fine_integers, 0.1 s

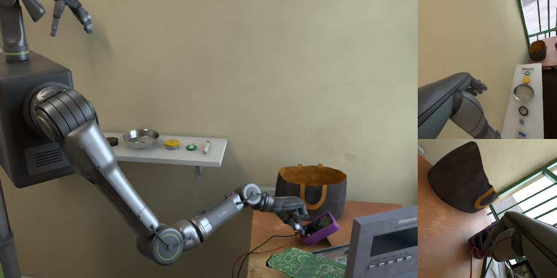R 753 -445 60, 30 -43 -85, 93 -5 36, 0, tips 7 51 147, 21 57 148, 7 53 80, -12 50 71, -26 48 65. L 336 369 661, 0 0 -100, -100 0 0, 114, tips 18 13 147, 25 -124 148, 5 -124 149, -15 -125 145, -33 -123 122. Camera -230 -1247 889, 55 74 -38, 80 -60 0
75332,-44487,5982,19460,17042,-811,0,685,5105,14737,2052,5675,14815,742,5260,8031,-1172,4955,7139,-2581,4794,6461,33606,36937,66093,22203,-22209,7,11420,1790,1259,14701,2508,-12409,14842,479,-12449,14910,-1494,-12533,14464,-3344,-12295,12239

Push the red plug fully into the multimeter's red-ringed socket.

75293,-44674,5754,19455,17048,-830,0,1820,6076,14558,2153,5070,14612,744,5260,8042,-1179,4957,7155,-2483,4838,6390,33803,36851,66049,22200,-22207,-12,11420,1790,1259,14701,2508,-12408,14842,479,-12449,14910,-1494,-12533,14464,-3344,-12295,12239
